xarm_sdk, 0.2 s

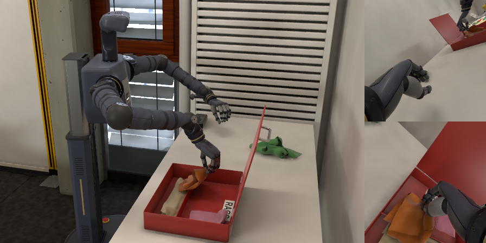R 504 -342 916, -11 2 -99, 97 -19 -11, 0, tips 16 41 124, 20 55 125, 4 56 125, -13 51 122, -28 52 109. L 572 218 903, 25 -53 -81, -50 64 -58, 18, tips 15 -30 124, 21 -63 126, 4 -63 125, -12 -64 122, -28 -66 109. Base. Camera 482 -1881 1747, -5 92 -38, 100 6 0
right.set_servo_cartesian([504.4, -342.4, 915.8, -173.5, 0.0, 78.8])
right.set_gripper_position(0)
right.move_thumb(15.6, 40.6, 123.8)
right.move_index(20.4, 55.3, 125.2)
right.move_middle(4.4, 56.0, 125.3)
right.move_ring(-13.0, 50.6, 121.6)
right.move_little(-27.6, 52.5, 109.0)
left.set_servo_cartesian([572.1, 218.3, 903.0, -144.3, -6.2, -146.1])
left.set_gripper_position(156)
left.move_thumb(14.9, -30.4, 124.4)
left.move_index(20.8, -63.0, 125.9)
left.move_middle(4.1, -63.0, 125.0)
left.move_ring(-12.4, -63.9, 121.6)
left.move_little(-27.6, -65.9, 109.5)
base.move(0.0, 0.0, 0.0)

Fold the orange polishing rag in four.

right.set_servo_cartesian([507.8, -342.9, 913.7, -174.0, 0.1, 78.8])
right.move_thumb(17.9, 61.3, 114.8)
right.move_index(19.9, 43.3, 120.2)
right.move_middle(4.7, 49.0, 122.3)
right.move_ring(-12.9, 49.9, 121.4)
right.move_little(-27.5, 52.6, 109.0)
left.set_servo_cartesian([571.9, 218.4, 903.1, -144.2, -6.2, -146.1])
left.set_gripper_position(155)
left.move_thumb(14.7, -29.8, 124.4)
left.move_index(20.8, -63.4, 126.1)
left.move_middle(4.1, -63.0, 125.1)
left.move_little(-27.6, -65.8, 109.4)
